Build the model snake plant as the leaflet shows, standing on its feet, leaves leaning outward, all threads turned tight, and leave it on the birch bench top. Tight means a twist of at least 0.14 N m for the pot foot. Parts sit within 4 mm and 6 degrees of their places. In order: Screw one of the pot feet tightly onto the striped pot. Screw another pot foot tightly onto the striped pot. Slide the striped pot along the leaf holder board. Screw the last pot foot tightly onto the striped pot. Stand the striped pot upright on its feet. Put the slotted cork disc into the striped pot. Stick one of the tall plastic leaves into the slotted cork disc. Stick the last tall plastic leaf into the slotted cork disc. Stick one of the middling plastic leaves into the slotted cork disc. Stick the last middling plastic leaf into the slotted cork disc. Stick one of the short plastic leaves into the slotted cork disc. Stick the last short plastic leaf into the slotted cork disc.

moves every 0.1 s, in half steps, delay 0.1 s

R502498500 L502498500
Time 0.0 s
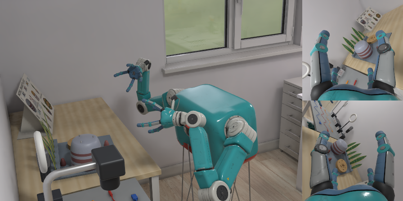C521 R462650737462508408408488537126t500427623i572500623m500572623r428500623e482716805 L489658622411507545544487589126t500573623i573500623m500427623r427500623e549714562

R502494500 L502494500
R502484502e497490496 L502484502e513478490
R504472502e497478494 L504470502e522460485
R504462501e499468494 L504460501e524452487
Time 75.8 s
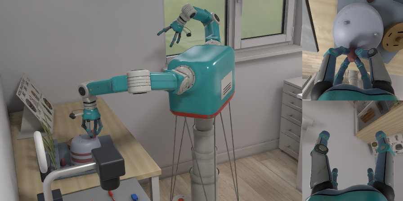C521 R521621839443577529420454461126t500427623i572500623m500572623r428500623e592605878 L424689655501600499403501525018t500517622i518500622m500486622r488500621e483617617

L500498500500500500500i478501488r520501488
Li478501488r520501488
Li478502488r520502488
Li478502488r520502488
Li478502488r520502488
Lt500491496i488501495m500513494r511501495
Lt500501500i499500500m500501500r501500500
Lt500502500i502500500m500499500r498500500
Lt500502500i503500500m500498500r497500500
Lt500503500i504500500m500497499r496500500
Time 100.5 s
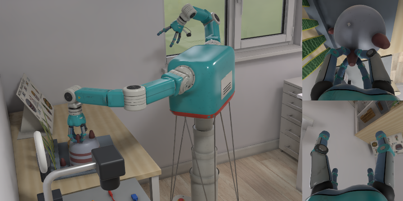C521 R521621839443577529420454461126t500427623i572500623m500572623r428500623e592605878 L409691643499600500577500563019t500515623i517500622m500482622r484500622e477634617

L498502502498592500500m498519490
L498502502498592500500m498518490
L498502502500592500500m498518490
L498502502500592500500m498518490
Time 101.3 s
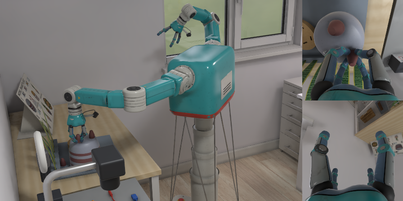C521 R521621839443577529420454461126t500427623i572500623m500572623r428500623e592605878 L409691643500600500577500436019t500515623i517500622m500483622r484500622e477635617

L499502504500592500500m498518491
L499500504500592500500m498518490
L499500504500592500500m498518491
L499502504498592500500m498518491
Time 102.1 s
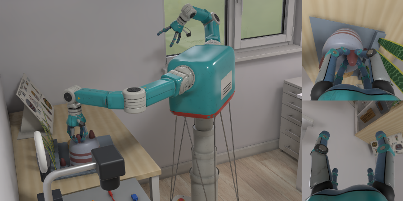C521 R521621839443577529420455461126t500427623i572500623m500572623r428500623e592605878 L409691643500600500452500412019t500516623i517500622m500483622r484500622e477637617

L502500502500592500500m498518491
L502500502498592500500i483501491m498518491r518501490
L502502502498592500500i483501491m498518491r518501490
L502502502498592500500i483501491m498518491
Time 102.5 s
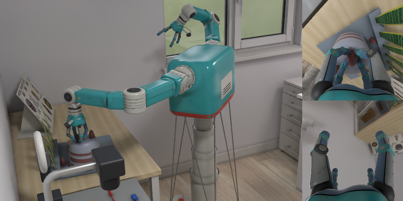C521 R521621839443577529420454461126t500427623i572500623m500572623r428500623e592605878 L409691643499600500407499463019t500515623i517500622m500483622r484500622e477637617

L502502502500588498500i483501491m497518491r518501491
L502502502500558498500m497518491r518501491
Li482501491m497518491r518501491
Li482501491m497518491r518501491
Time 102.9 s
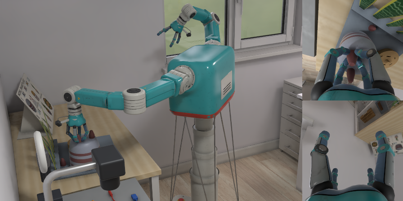C521 R521621839443577529420454461126t500427623i572500623m500572623r428500623e592605878 L409691644500600500400500505019t500515623i517500622m500483622r484500622e477637617

L502502500500500500500i482501491m497518491r518501491
Li482501491m497518491r518501491
L500498500i482501491m497518491r518501491
Li482501491m498518491r518501491
Li482501490m498518490r518501490
Li482501490m498518490r518501490
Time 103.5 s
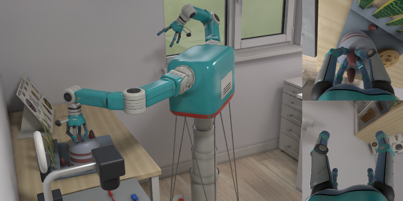C521 R521621839443577529420454461126t500427623i572500623m500572623r428500623e592605878 L409691643500600500400500505021t500516623i517500623m500482623r484500623e477638617

Lt500488494i484501492m498517492r516501492
Lt500494498i492500497m499508497r508500497
Lt500501500i501500500m500499500r499500500
Lt500502500i502500500m500498500r498500500
Lt500503500i503500500m500497500r497500500
Lt500503500i503500500m500497500r497500500
hold
Lt500502500i501500500m500499500r498500500
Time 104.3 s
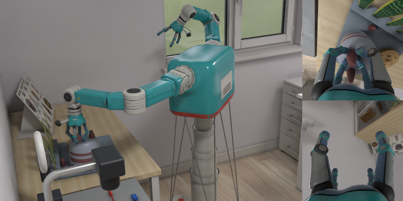C521 R521621839443577529420454461126t500427623i572500623m500572623r428500623e592605878 L409691644500600500400500505028t500520623i521500623m500478623r480500623e477638617

Lt500502500r498500500
L502494498500490500500
L502490498500472500500i501500500
L502492498500444500500t500501500
L502494500502414500500
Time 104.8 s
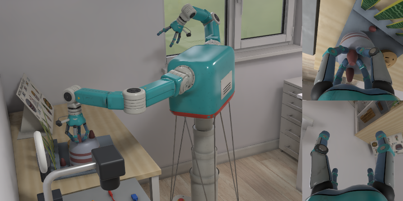C521 R521621839443577529420454461126t500427623i572500623m500572623r428500623e592605878 L409690643500600500401500490030t500522623i522500623m500478623r478500623e477637617

L502496500502398500500
L502498500502392500500
L500498500500392500500
L500498500500392500500
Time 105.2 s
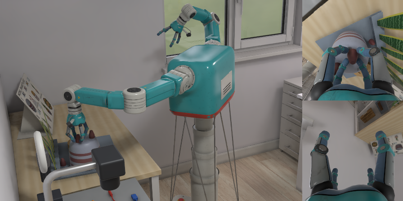C521 R521621839443577529420454461126t500427623i572500623m500572623r428500623e592605878 L409690643500600500435500424031t500522623i522500623m500478623r478500623e477637617

L500498500502392500500
L502498498502392500500
L502498498502392500500
L500498500502392500500
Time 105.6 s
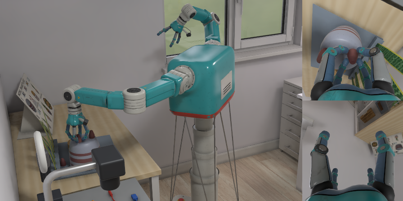C521 R521621839443577529420454461126t500427623i572500623m500572623r428500623e592605878 L409690643500600500511500401031t500522623i522500623m500478623r478500623e477637617

L500498500500392500500
L502498500500392500500e498492502
L502498500502392502500
L500496500502392502500
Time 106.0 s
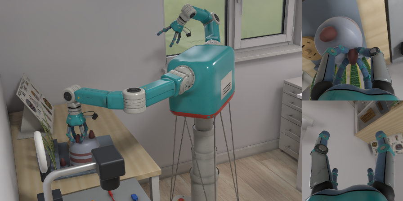C521 R521621839443577529420454461126t500427623i572500623m500572623r428500623e592606878 L409690644500600500580500440031t500522623i522500623m500478623r478500623e477636617

L500496498502392500500
L500498498502392500500
L502498500502392500500
L502498500502392500500
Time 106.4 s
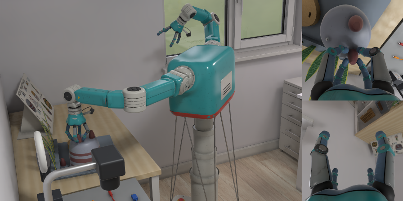C521 R521621839443577529420454461126t500427623i572500623m500572623r428500623e592605878 L409690643500600500598500517031t500522623i522500623m500478623r478500623e477636617

L500498500502392500500
L500498498502392500500
L502496498500392500500
L502496500500392500500
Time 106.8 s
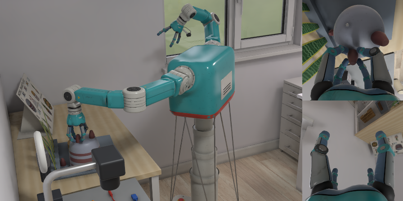C521 R521621839443577529420454461126t500427623i572500623m500572623r428500623e592605878 L409690643500600500555500584031t500522623i522500623m500478623r478500623e477636617

L500498500502392502500
L500500500502392502500
L502498500502392500500
L502496500502392500500
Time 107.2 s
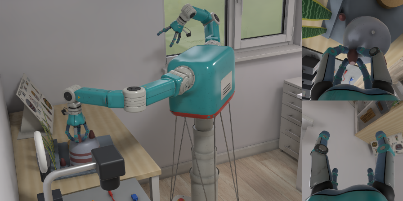C521 R521621839443577529420454461126t500427623i572500623m500572623r428500623e592605878 L409690643499600500477500597031t500522623i522500623m500478623r478500623e477635617

L500496498500424500500
L500498498500468500500
hold
L502498500
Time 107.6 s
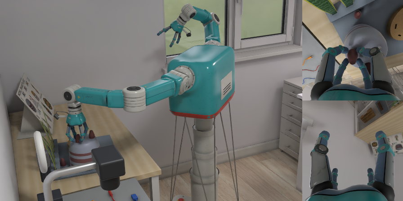C521 R521621839443577529420454461126t500427623i572500623m500572623r428500623e592605878 L409690643500600500437500578031t500522623i522500623m500478623r478500623e477635617

Lt500498500i499500500m500501500r501500500
Lt500495500i496500500m500504500r505500500
Lt500495500
Lt500495500i496500500m500504500r505500500
Lt500499500i496500500m500502500r505500500
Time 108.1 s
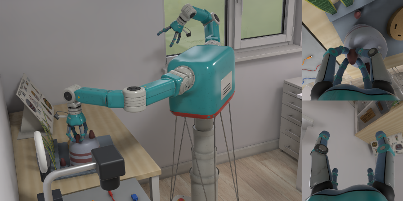C521 R521621839443577529420454461126t500427623i572500623m500572623r428500623e592605878 L409690643500600500437500578024t500518624i519500623m500481623r482500623e477635617

L500500500t500497499i497500499m500503499r503500499
Lt500490495i487500494m500513494r513500493
L500502498t500484491i479500488m500522488r522500487
L500502498t500482490i476500485m500525485r525500484
Li477500486r524500485
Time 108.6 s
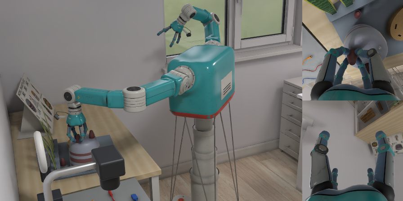C521 R521621839443577529420454461126t500427623i572500623m500572623r428500623e592605878 L409690644500600500437500578020t500516622i517500622m500483622r484500623e477636617

L502500498t500484491
L502502498
hold
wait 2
L500502498500528500500
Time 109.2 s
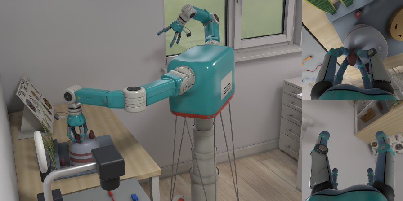C521 R521621839443577529420454461126t500427623i572500623m500572623r428500623e592605878 L409691644499600500437500578019t500516622i517500622m500483622r484500622e477636617

L500502498500566500500
L500502498498588500500
L500502500498594500500
L500502500498594500500
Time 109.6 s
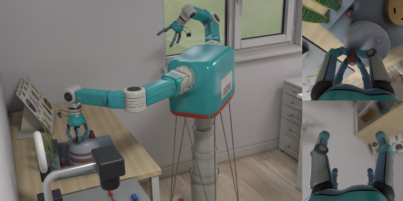C521 R521621839443577529420454461126t500427623i572500623m500572623r428500623e592605878 L409691644499600500481500598019t500516622i517500622m500483622r484500622e477636617

L500502498498596500500
L500502500498596500500
L500500500498596498500
L500502500498596498500
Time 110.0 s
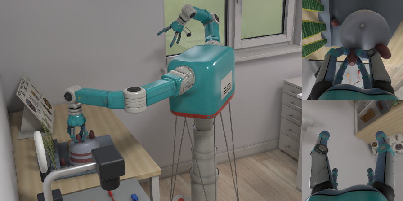C521 R521621839443577529420454461126t500427623i572500623m500572623r428500623e592605878 L409691643499600500550501587019t500515622i517500622m500483622r484500622e477637617

L500502500500594500500
L500500500500594500500
L500502500498594500500
L500502500498596500500
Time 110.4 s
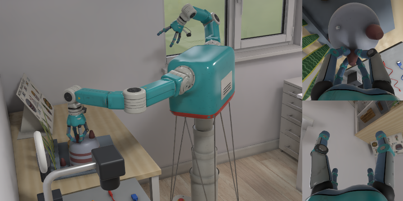C521 R521621839443577529420454461126t500427623i572500623m500572623r428500623e592605878 L409691643500600500594500534019t500516622i517500622m500483622r484500622e477637617

L500502500500596500500
L500502500500594500500
L500502502500594500500
L500502502498594500500
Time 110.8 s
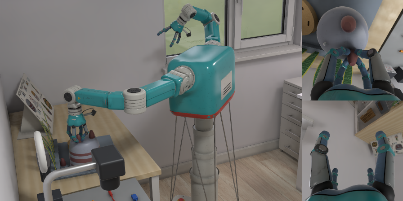C521 R521621839443577529420454461126t500427623i572500623m500572623r428500623e592605878 L409691643500600500593500464019t500515622i517500622m500483622r484500622e477638617

L500502502498594500500
L500502502500594500500
L500502502500594500500
L500502502500594500500
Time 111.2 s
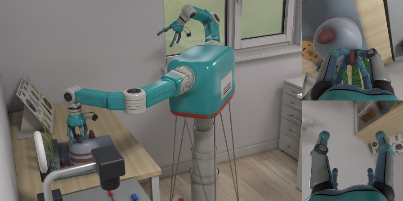C521 R521621839443577529420454461126t500427623i572500623m500572623r428500623e592605878 L409691643500600500548500412019t500516622i517500622m500483622r484500622e477638617

L500502502498594500500
L502500502498594500500
L502502502500594500500
L502502502500594500500
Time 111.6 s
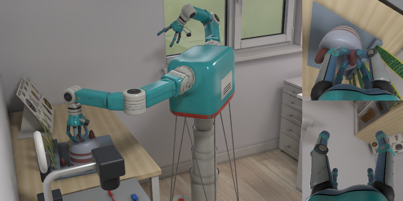C521 R521621839443577529420454461126t500427623i572500623m500572623r428500623e592605878 L409691643500600499479499402019t500516622i517500622m500483622r484500622e477638617

L502500500500594500500
L502500500498594498500
L502502500498594500500
L502502500500594500500
